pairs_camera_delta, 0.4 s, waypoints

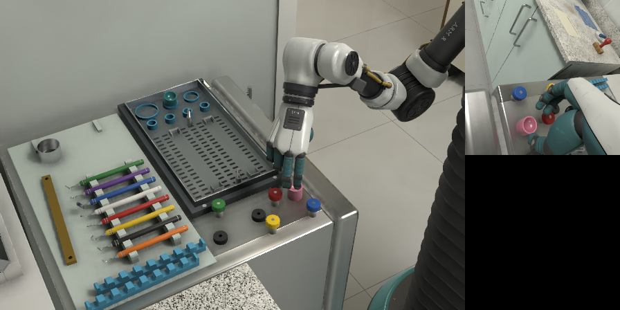R 122 36 1217, 1 75 67, -28 64 -71, 37, tips 15 21 124, 24 73 125, 6 73 125, -10 41 66, -21 39 60. Base. Camera 901, -1 -75 -67

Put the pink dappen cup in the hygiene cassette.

position x=+1 y=+13 z=+9 rotation rx=-0.1 ry=+0.4 rz=-0.4 thumb thumb_x=+0 thumb_y=+0 thumb_z=+0 index index_x=+0 index_y=+0 index_z=+0 middle middle_x=+0 middle_y=+0 middle_z=+0 ring ring_x=+0 ring_y=+0 ring_z=+0 little little_x=-1 little_y=+0 little_z=-1 | base forward=+0 left=+0 turn_left=+0.0
